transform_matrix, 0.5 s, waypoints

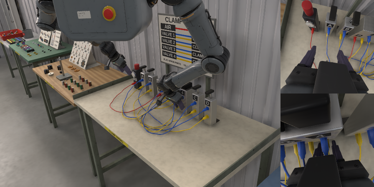R 394 -174 53, 42 -28 -87, -56 -83 0, 30. L 521 196 204, 43 -28 -86, -55 -83 0, 70. Base. Camera -850 -446 774, 83 34 -44, 33 -94 -9
right matrix: 0.718 -0.558 0.415 0.394 -0.485 -0.830 -0.277 -0.174 0.499 -0.002 -0.866 0.053; gripper: 0.030
left matrix: 0.714 -0.551 0.431 0.521 -0.475 -0.834 -0.280 0.196 0.514 -0.004 -0.858 0.204; gripper: 0.070
base: 0.000 0.000 0.000

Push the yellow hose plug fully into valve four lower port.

right matrix: 0.718 -0.559 0.416 0.349 -0.484 -0.829 -0.279 -0.144 0.501 -0.001 -0.866 0.161
left matrix: 0.715 -0.551 0.430 0.521 -0.475 -0.834 -0.280 0.197 0.513 -0.004 -0.858 0.204
